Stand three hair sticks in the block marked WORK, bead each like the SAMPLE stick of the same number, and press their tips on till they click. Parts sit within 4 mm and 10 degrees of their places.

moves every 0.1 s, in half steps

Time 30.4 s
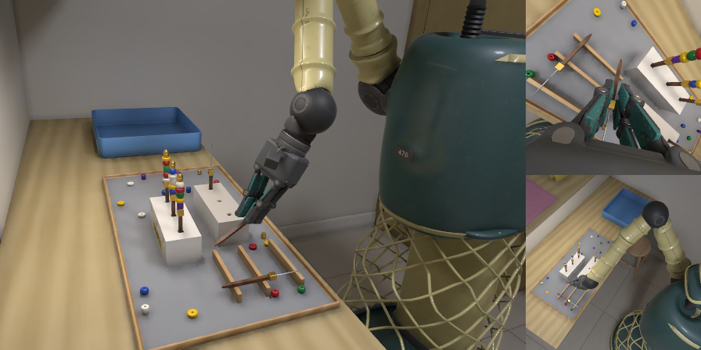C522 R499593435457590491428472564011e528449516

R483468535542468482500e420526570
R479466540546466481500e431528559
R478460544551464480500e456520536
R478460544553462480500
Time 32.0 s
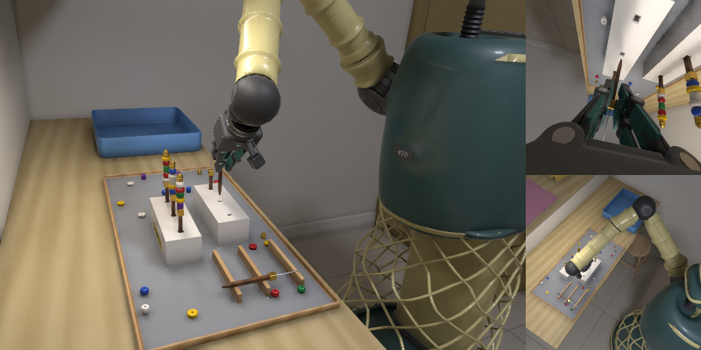C522 R482578466472571564408500460011e506463524

R500502500
R500502500
R500502500
R502500500
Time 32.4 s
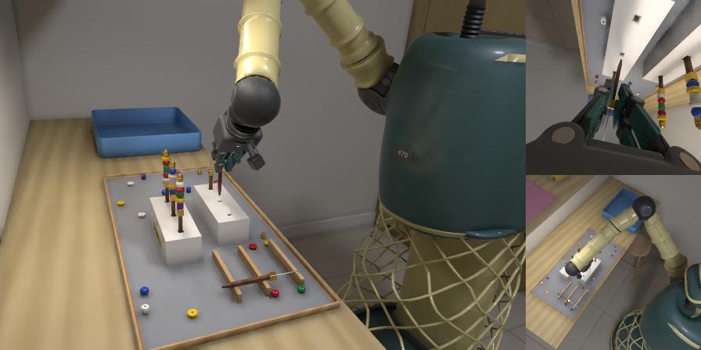C522 R482579466472571564409500460011e506463524

hold
R500500500
hold
R500500498
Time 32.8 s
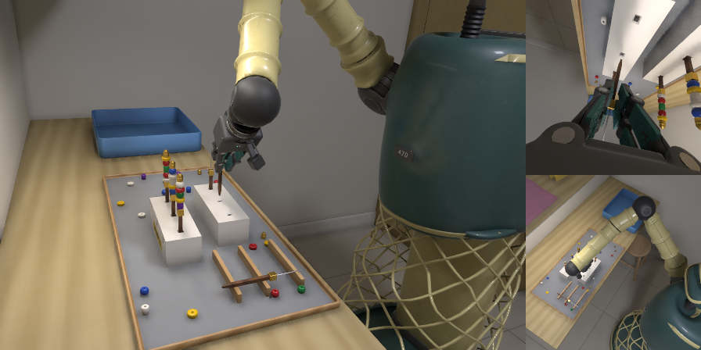C522 R482579466472571564408500460011e506463524

hold
hold
R500502500
R500508500
R500516498
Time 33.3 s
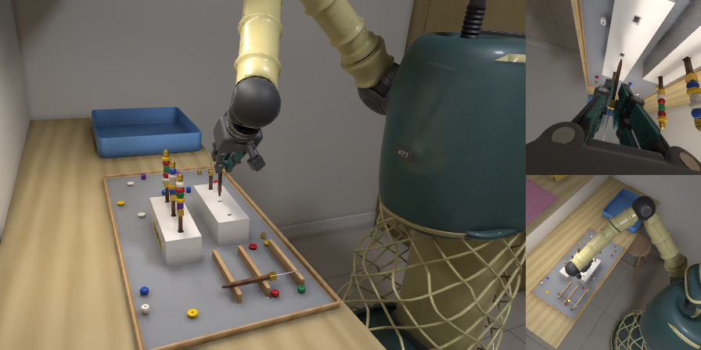C522 R482579466472571564408500460011e505464523

R500524498
R500532498
R500536500e486520490
R500540500e484524490
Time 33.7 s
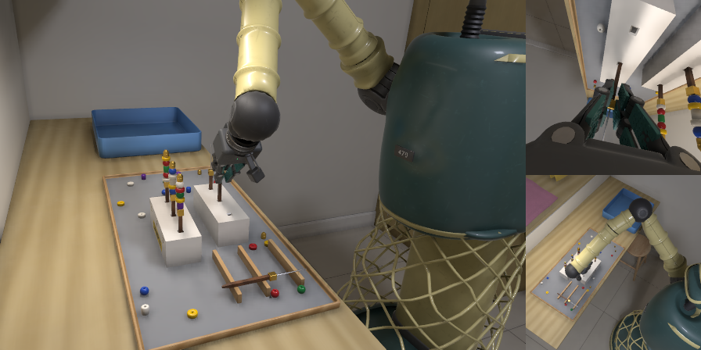C522 R482586466472571564409500460011e504467520

R500544500e485524486
R500540500
R500530500
R500518500
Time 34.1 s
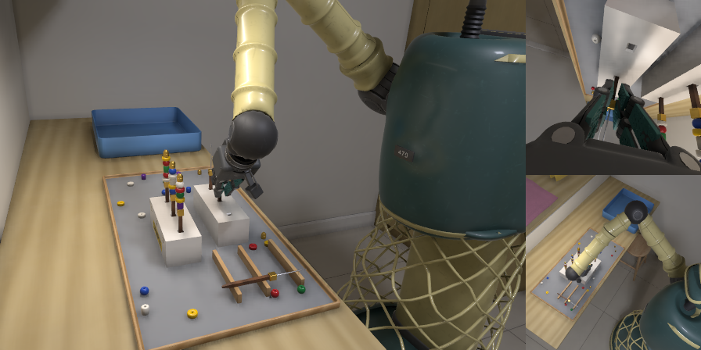C522 R482594466472571565408500460011e501471517

R500512500
hold
hold
R500500500498500500513
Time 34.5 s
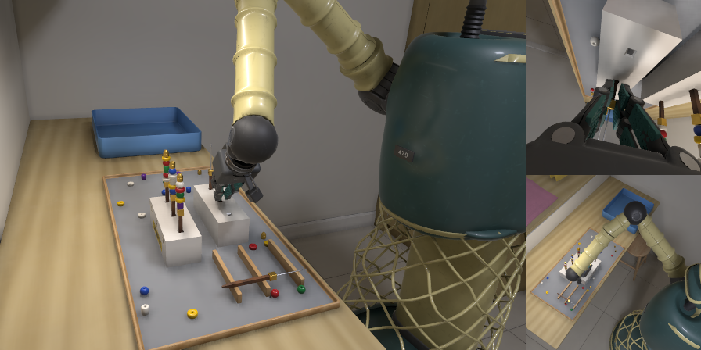C522 R482596466472571565408500460011e501472516

hold
hold
hold
hold
hold
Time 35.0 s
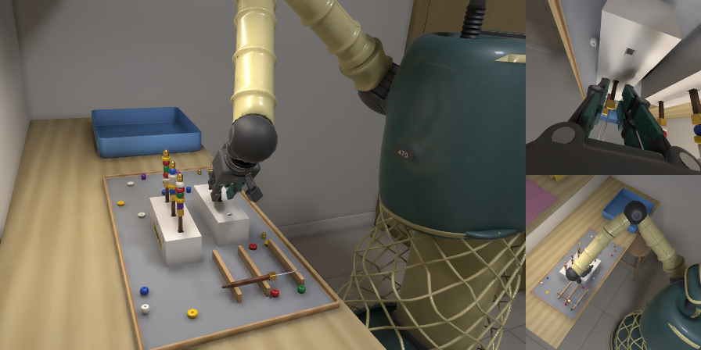C522 R482596466472572564408500460024e501472517

R503494495
R508486485
R514470469
R522458454498502501500e519488484
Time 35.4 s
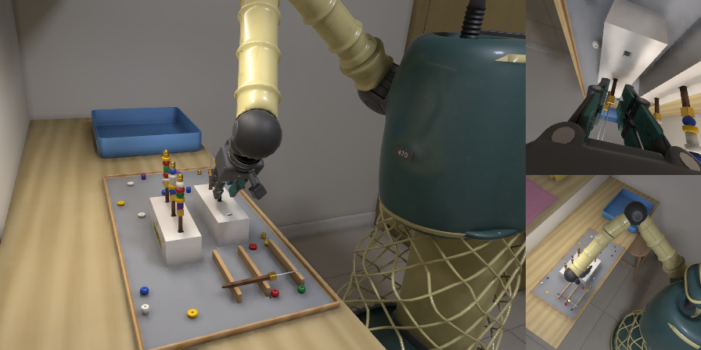C522 R484591461472572564408500460024e503471515

R526470449481516510500e513486499
R527492451461530517500
R528508454450538518500
R531512452446540519500
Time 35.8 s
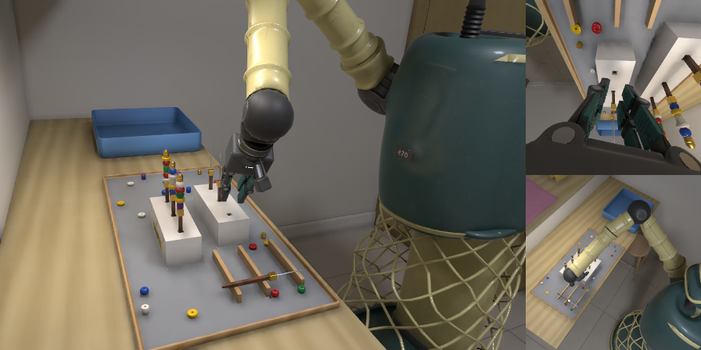C522 R491590451475585547403480484024e506467517

R529514450445542521500e512476524
R529514452445542521500e518474519
R528516454445542521500e528468511
R529514452445542521500e542462498
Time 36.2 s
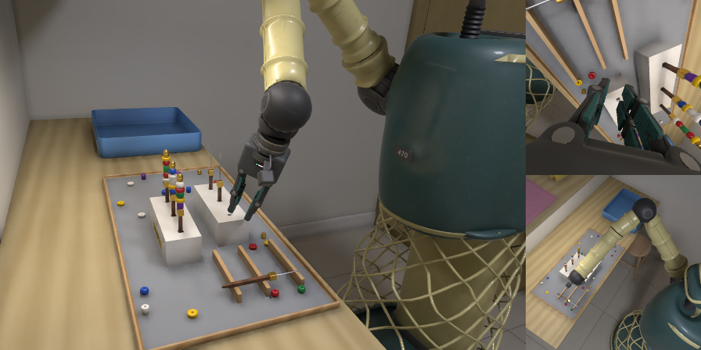C522 R497593440471594520409466524024e510461520

R529512450443540521500e557458486
R529512452445540521500e574454469
R524512461450536518500
R522510462455532515500
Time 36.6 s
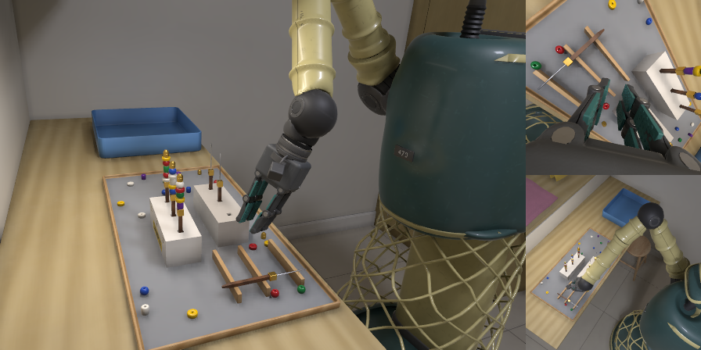C522 R502596430459591494426471560024e525452513

R522508464459530516500
R521508468461528515500e594482438
R520508470464526513500e541502461
R518512470462528513500e487522478
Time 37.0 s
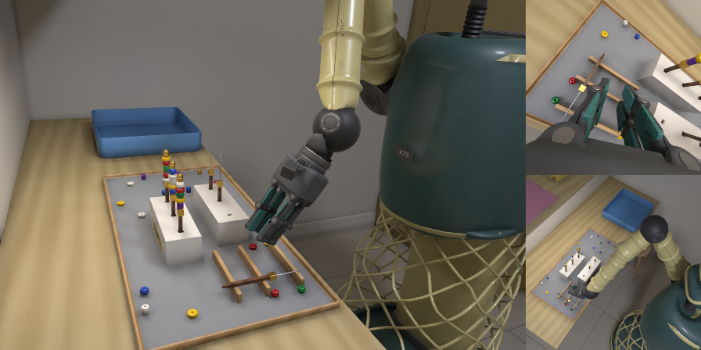C522 R507598423447582480443483581024e543448501

R519512466459532516500e442542485
R524510461461528517500e447546474
R525510459475518510500e483534463
R524510465488508505500e501524465
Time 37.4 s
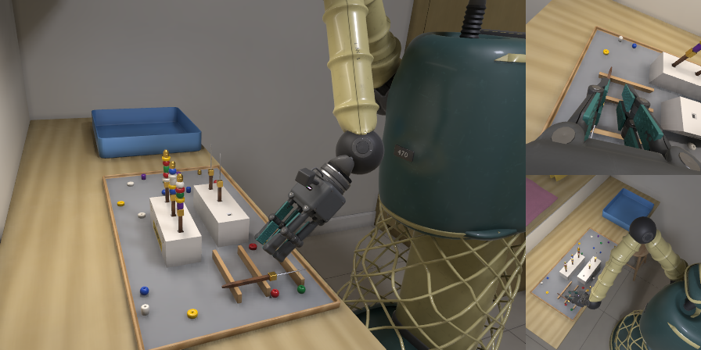C522 R512600415436572472459499591024e535456495

R514506479e491518485
R504506491e477516500
R500504498e469516507
Re471514507
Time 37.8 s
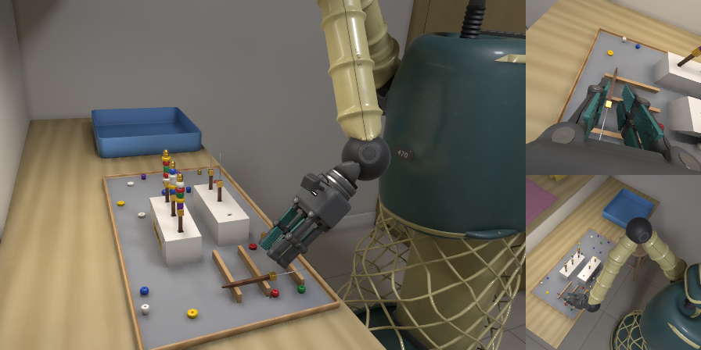C522 R513601413435571472460500592024e531460494

R500502500
hold
R500500500
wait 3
R498506500500500500495
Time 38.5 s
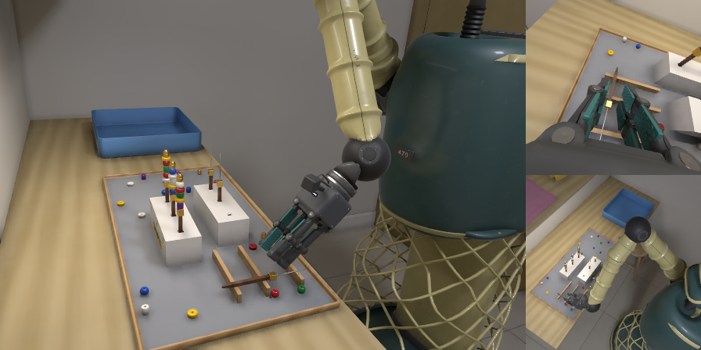C522 R513601413435571472460500591024e529461494

R496512499
R493522496
R491530496
R495532497
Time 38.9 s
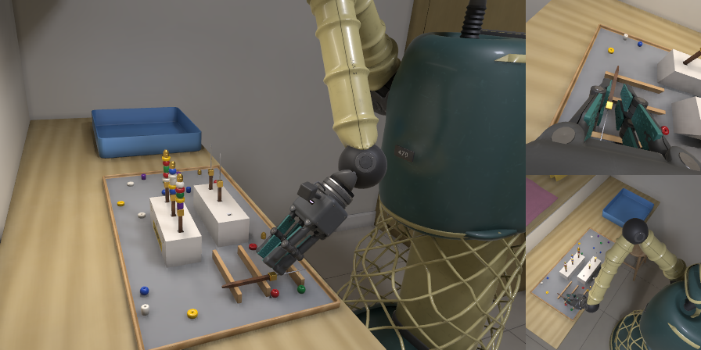C522 R511605412435571472460500591019e528464492

R497526497
R498518500
R498510500
R500504500
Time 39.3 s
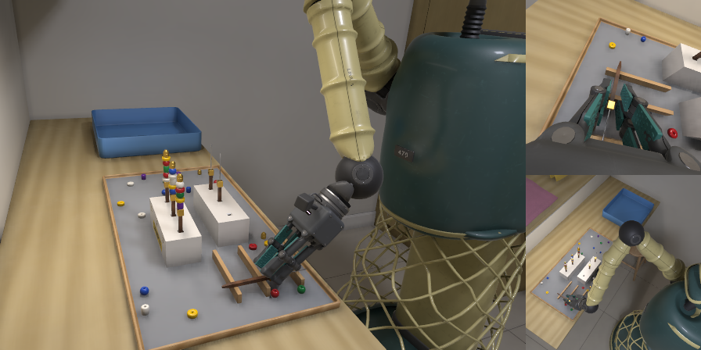C522 R511610412435571472460500591019e526467489

hold
R502500500500500500481
R500500500
hold
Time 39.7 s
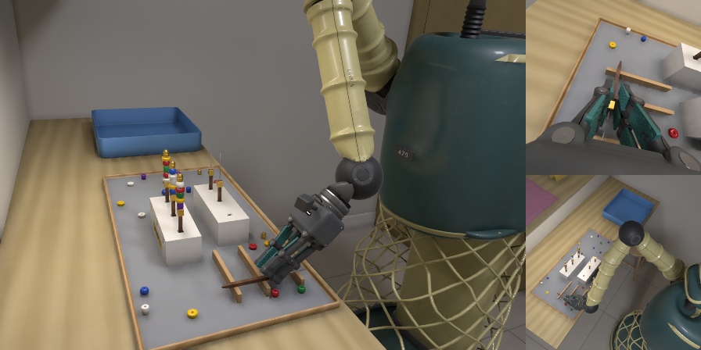C522 R511610412435571472460500591011e526467489

hold
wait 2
R500492500
R500484502
R496468507507494498500
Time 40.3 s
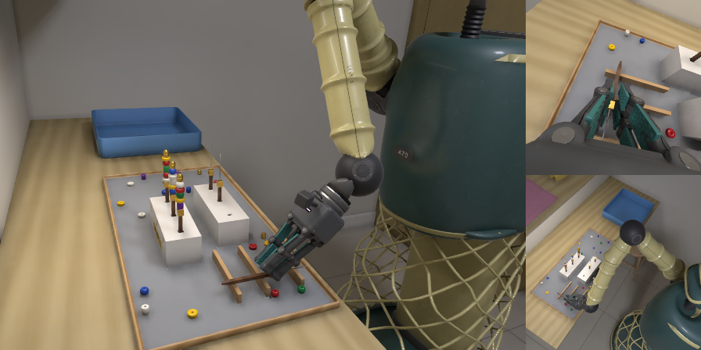C522 R511608412436571472459499591011e527466490

R493458513514488493500
R489460520525480490500e513454547
R487470526536474487500e516458543
R487474526539470483500e498470547
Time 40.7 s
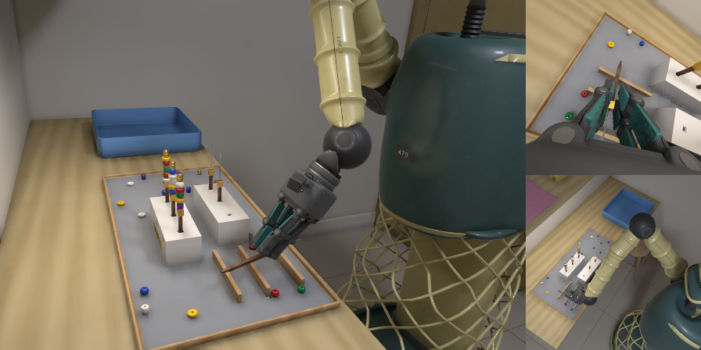C522 R508600417446581478444484581011e529457499

R487476526539470483500e486482546
R482476529541470484500
R484476529544470482500
R482474530544468482500
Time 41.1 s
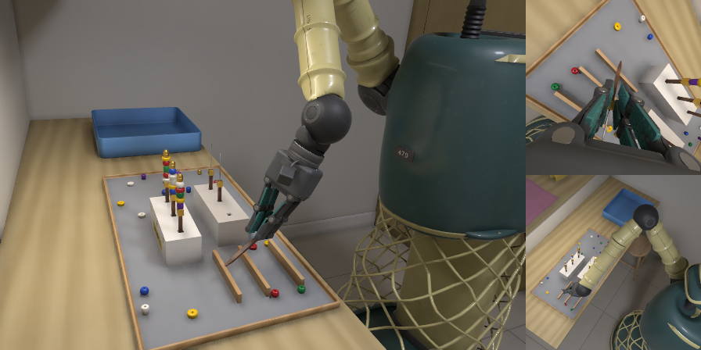C522 R505594423460591494425471559011e522456510

R481474534546466481500e429532544
R480470536551464480500e436538533
R480470538553462480500e450536518
R480470538553462480500e464532503
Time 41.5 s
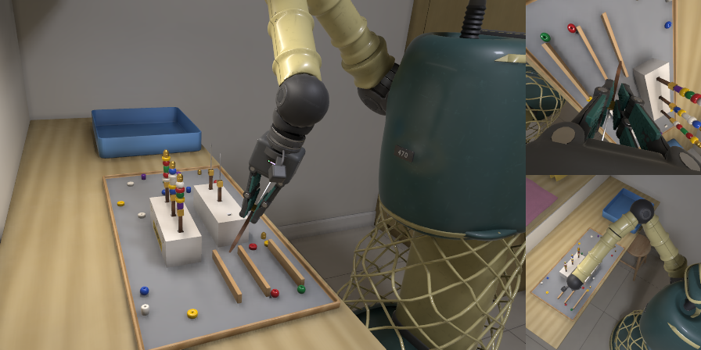C522 R500588431471594518409468524011e509463518

R477468540553462480500e477526494
R478468538554462481500e486526484
R478468538554462481500e491524477
R480470538554462481500e497520472
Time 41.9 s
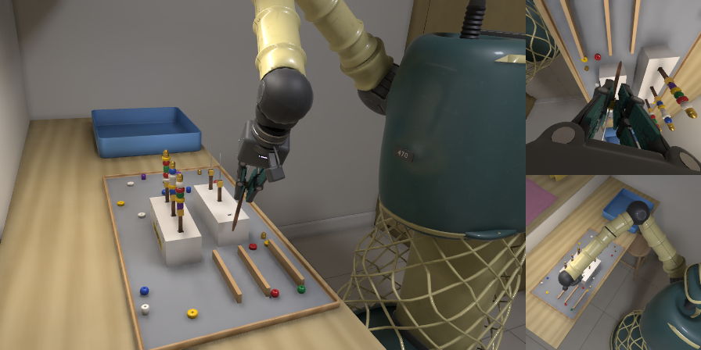C522 R496581439476586545403480486011e505468516

R481476534550464482500e500518469
R482486530545466485500e500518467
R482496529536474489500e498516477
R482502530522484493500e495508495
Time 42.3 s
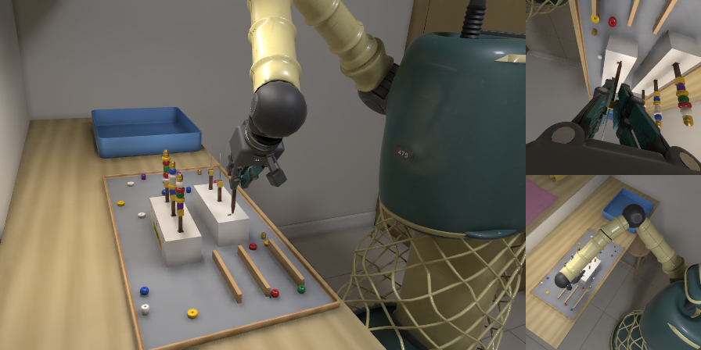C522 R492579446473573563408498462011e504471511

R485500527511492499500e495502505
R489498518
R496500507502500500500
R500504500
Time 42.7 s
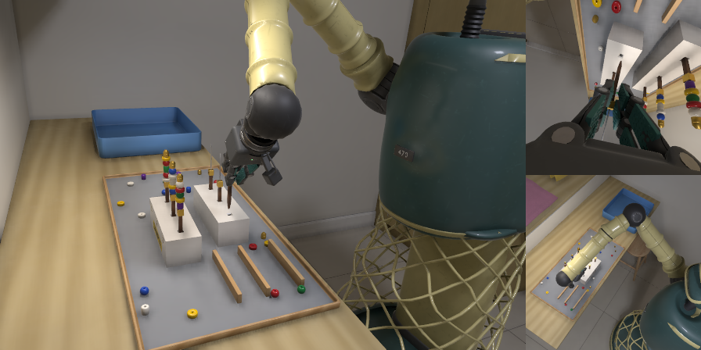C522 R490579449471571564408500460011e503471513

hold
hold
hold
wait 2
R500504500
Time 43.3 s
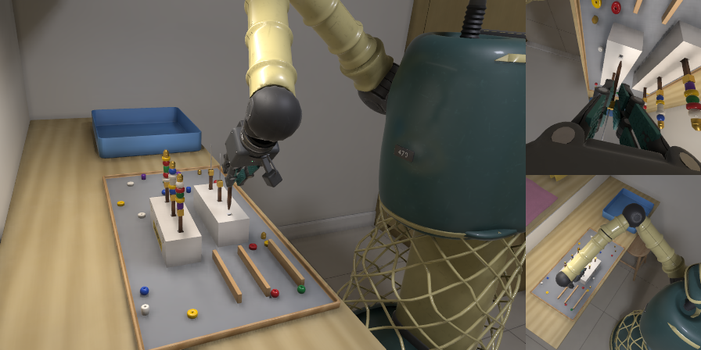C522 R490579449471571565408499460011e503472512

R502510500
R502518500
R502524500
R500532500
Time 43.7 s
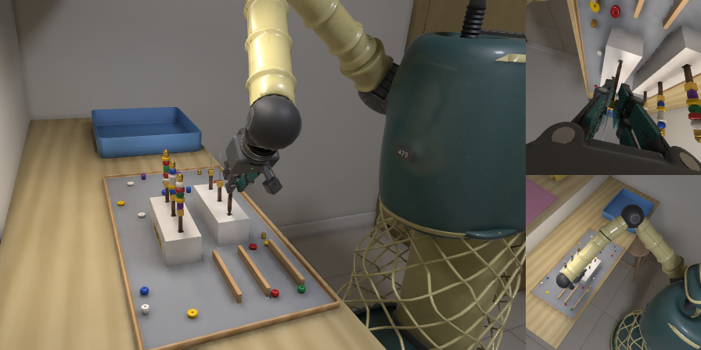C522 R490583449471571565408500460011e503473511

R500538500e488522491
R500542500
R500542500
R500536500
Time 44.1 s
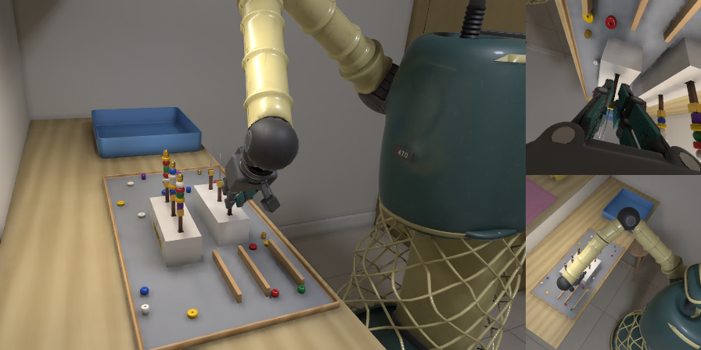C522 R490593449472571565408500460011e501478508

R500526500
R500516500
R500510500
hold
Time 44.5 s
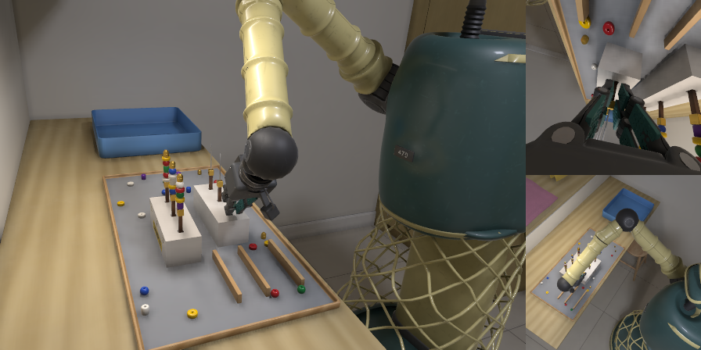C522 R490596449471571565408500460011e500480506

hold
R500502500500500500513
hold
hold
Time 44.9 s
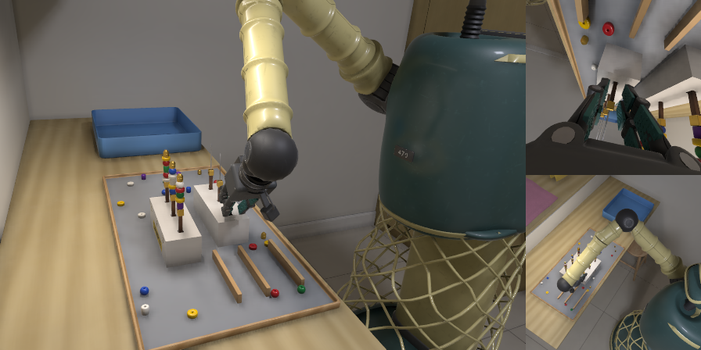C522 R490596449471571565408500460024e501480506

hold
hold
hold
R503494495e497502503
R507486489
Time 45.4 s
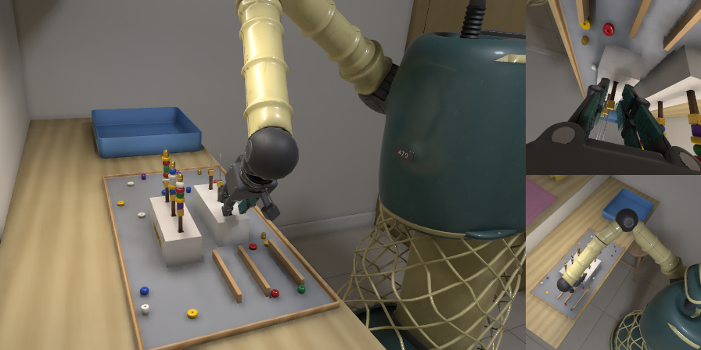C522 R490595448471571565408500460024e500480506

R511468474
R516448463
R508424469e519470505
R491408487498502500500e514464526
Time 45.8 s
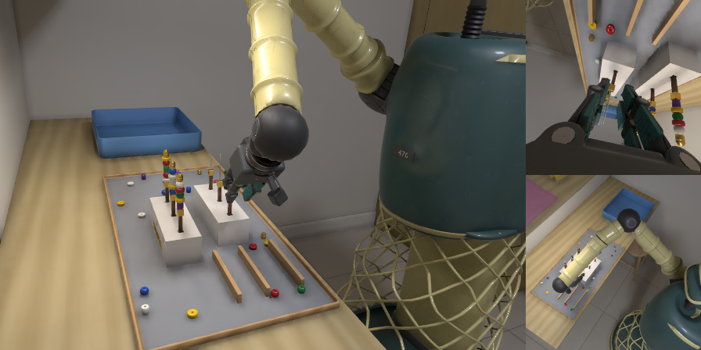C522 R492582442471571565408499460024e504476505

R463414509494512500500e501466546
R439428521489522501500e488476557
R422446530487534501500e476488562
R413460533483542502500e470500562
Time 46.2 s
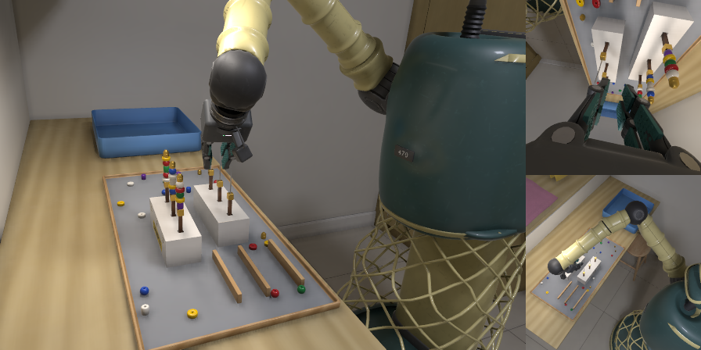C522 R481569446481575563403497475024e502471516

R407472534481544501500e466508561
R404482535481546503500e464514561
R402492535479548503500e462520558
R402500535479548503500e463524557
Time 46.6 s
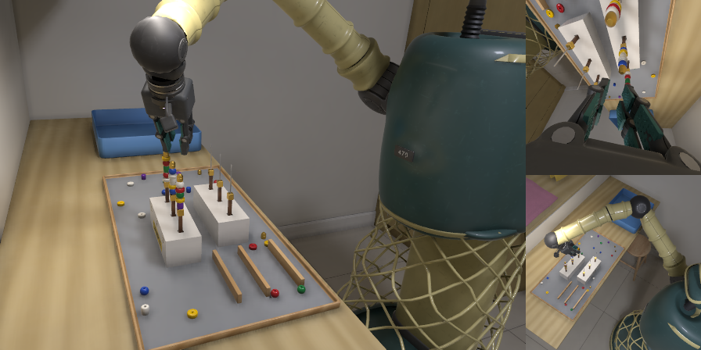C522 R457564454503585552401495515024e494474530

R404510537481546503500e461530554
R406524536481544503500
R414544530481542503500
R425564526483536502500
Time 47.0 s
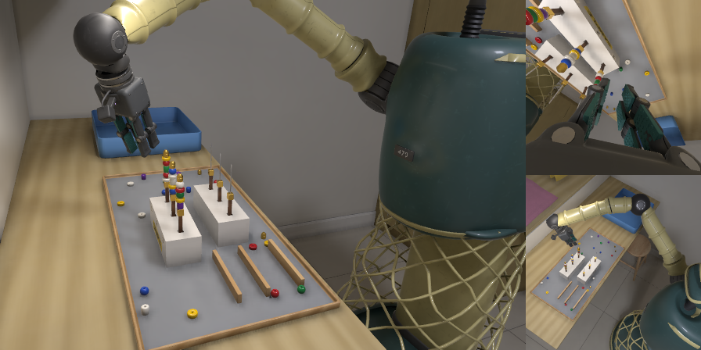C522 R438571461517592536412498547024e486481540

R439578521487530503500e464552526
R450588518489524503500e466554520
R454586517493514502500e471552509
R461576515e474548495
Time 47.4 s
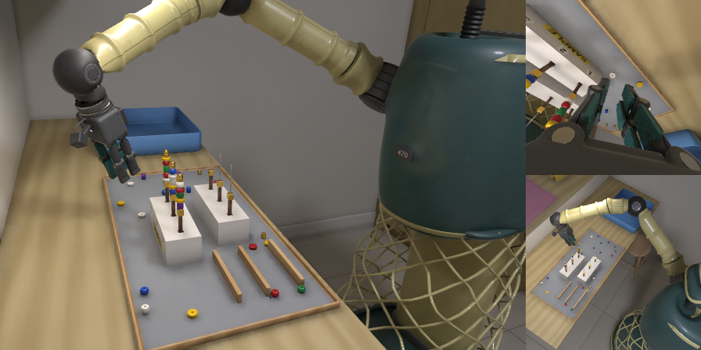C522 R426589466521594527420500560024e479493544

R471560509
R480544505
R487526503
R494512500
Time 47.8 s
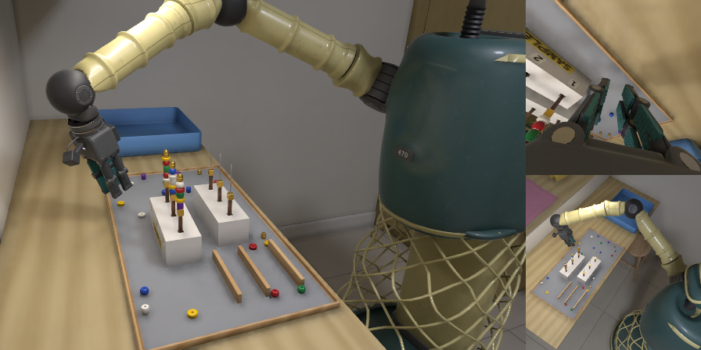C522 R422598467521594527420500560024e476499542

R498504500
hold
hold
hold
R502498500500504502513
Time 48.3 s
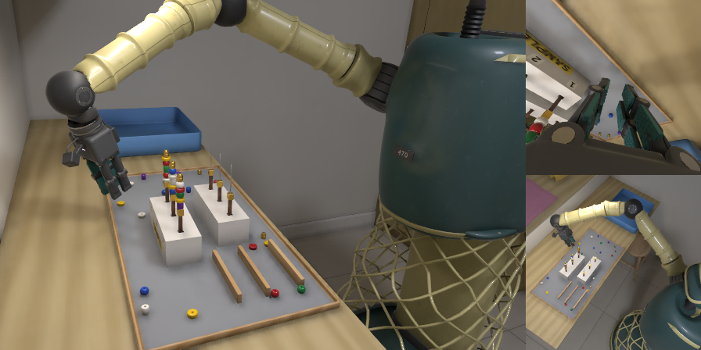C522 R422598467520594527420500560025e476500542

R505496503499514504500
R509492506498532510500
R512490509495548513500e507472537
R516488510493562519500e513462547
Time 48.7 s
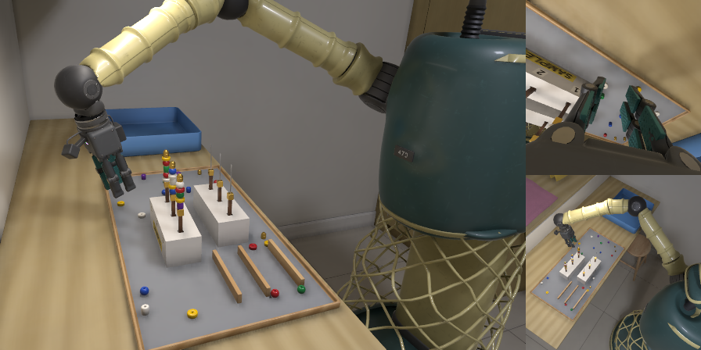C522 R424597469519596519439496579037e477496546

R515486512493572521500e519450546
R517484513493576521500e526442544
R517484513493576521500e532440537
R517486513493570521500e536440528
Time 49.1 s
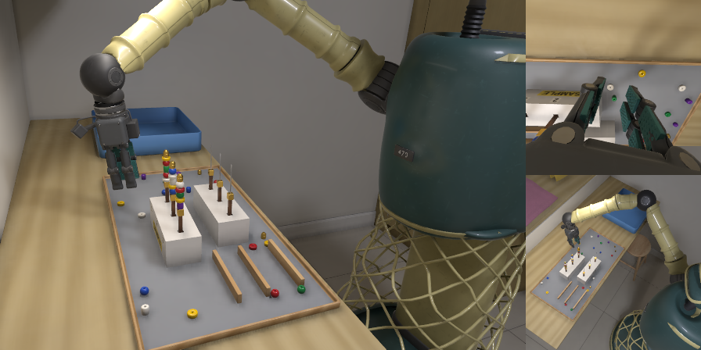C522 R427594471510599505492495600037e482484555

R515486514493564519500e536442520
R511486513496552515500e532452510
R510490509497538512500
R509492506499520506500
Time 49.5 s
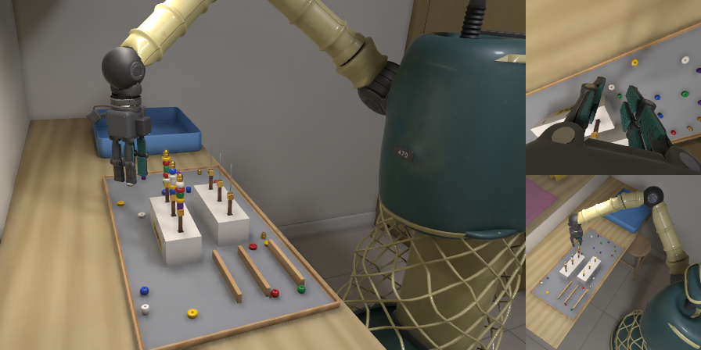C522 R430592474500600500527500596037e489473558

R507494506500508502500
R504498501
R502502499
hold
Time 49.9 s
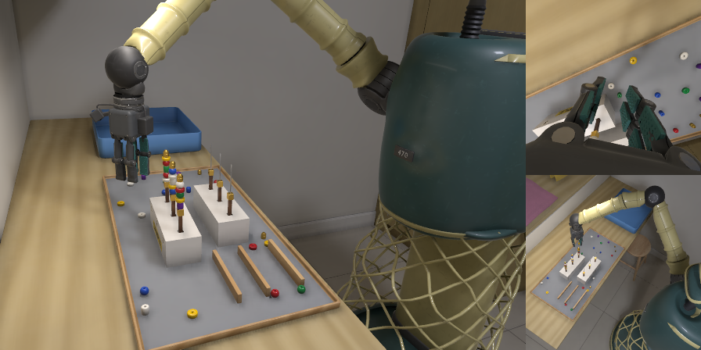C522 R430592474500600500528500596037e491472558

hold
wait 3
R500506500500500500492
R500514500
R500532500
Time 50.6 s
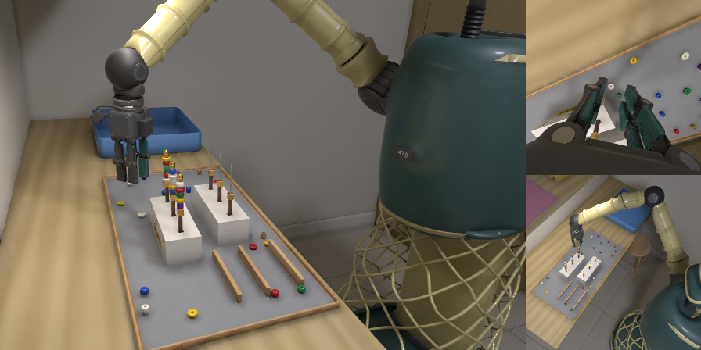C522 R430593474500600500528500596029e490472558

R500550500
R500564500
R500570500e477534486
R500564500
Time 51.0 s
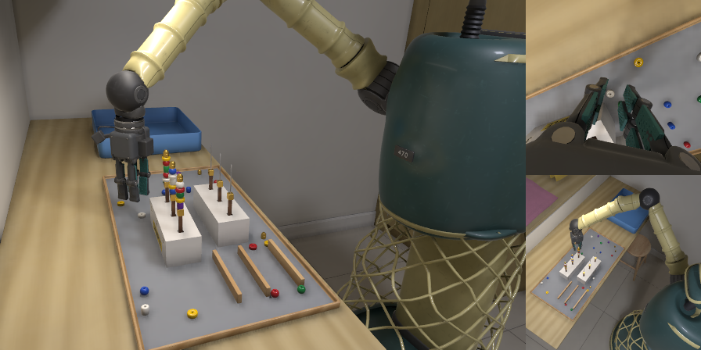C522 R430606474500600500528500596029e486478554

R500554500
R500538498
R502526499
R502514500
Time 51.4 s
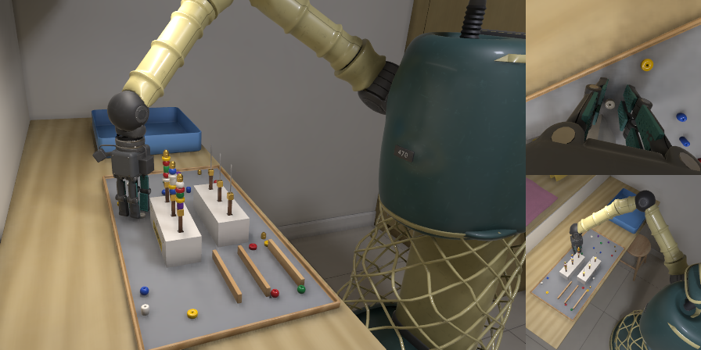C522 R430615474500600500528500596029e484482551

R500506500
R500502500
hold
R502500500500500500471
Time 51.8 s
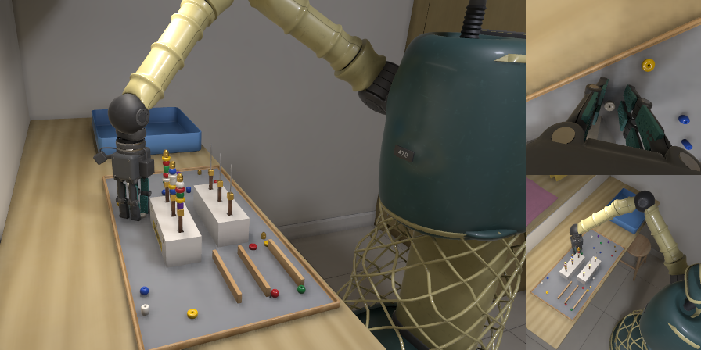C522 R430616474500600500528500596029e483483551

hold
hold
hold
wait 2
R500492500
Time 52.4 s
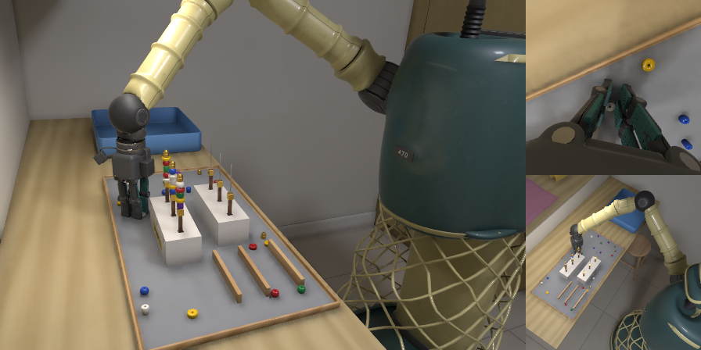C522 R430616474500600500528500596016e483483551

R500482500
R500458500e509484515
R500436498e515474522
R500414498e523464524
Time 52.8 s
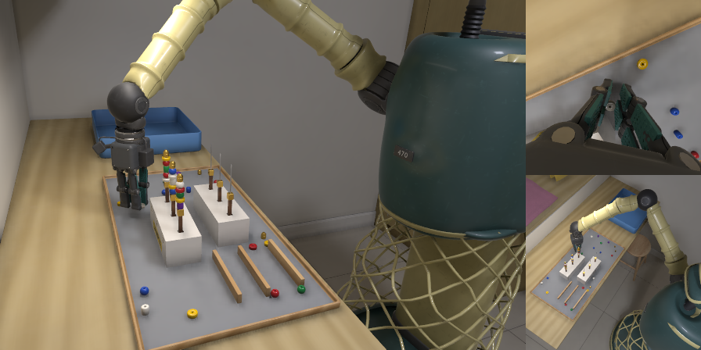C522 R430608474500600500528500596016e486479554

R504404499e527458523
R512398495500498500500e531456523
R518398492500496500500e534456521
R526400488500494498500e534458519
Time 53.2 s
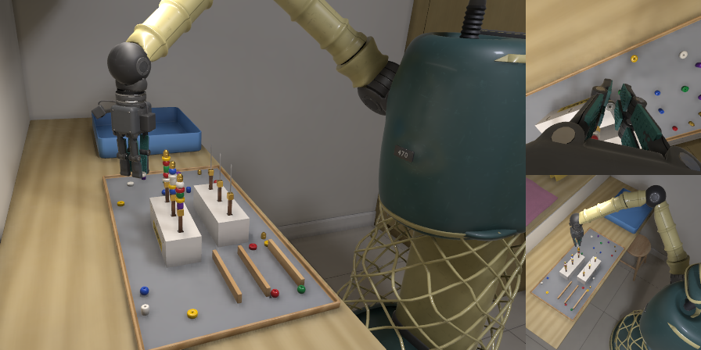C522 R432587473499600500527501596016e493469559

R533402486500492498500e533460517
R539408483502488500500e533462515
R546416481500482500500e531466514
R565446471500472498500e525474508
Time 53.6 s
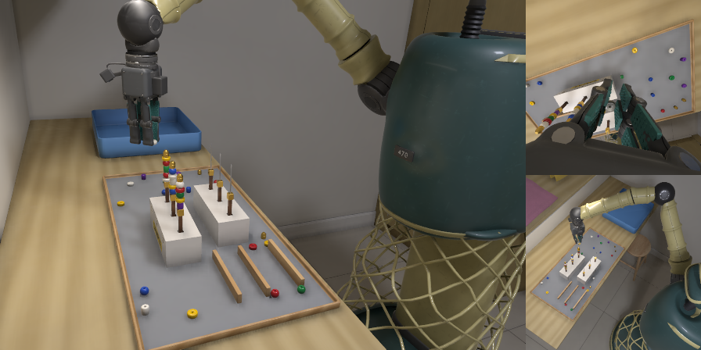C522 R439569471499600500520500598016e500461563

R584480464500462498500e518482501
R593506460500458500500e512488495
R595510460500458500500e508492494
R596512463500458498500e505494489
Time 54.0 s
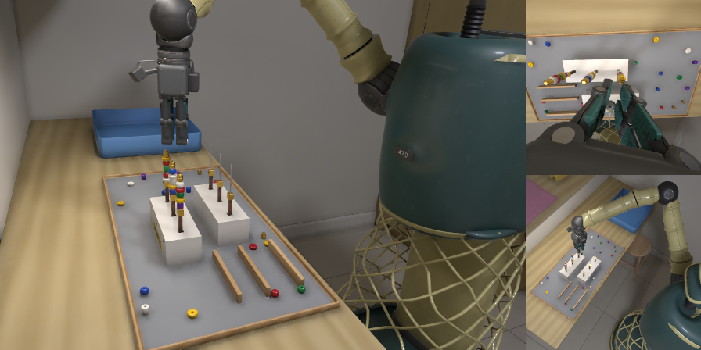C522 R460565462499600500488500599016e504457562

R594512462500460498500e503496486
R586512462500464498500
R577510466499472498500
R560510474499484498500
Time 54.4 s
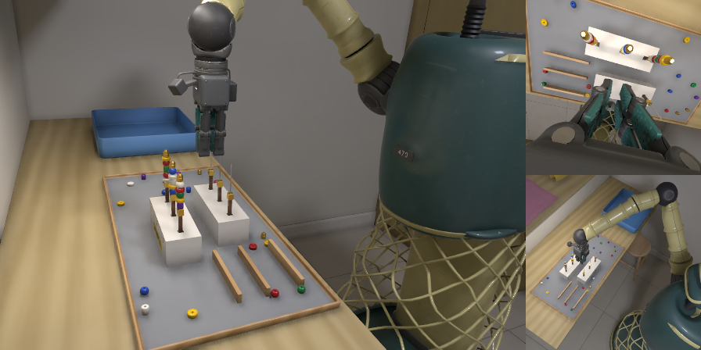C522 R478568454500600500462500593016e505456558

R541510484
R523510491500498500500
R509508496
R500506498
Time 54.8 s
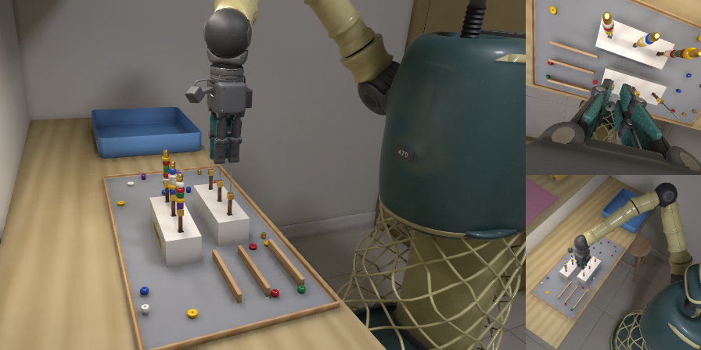C522 R484570452500600500459500591016e506455555

R498504500
R500502500
hold
hold
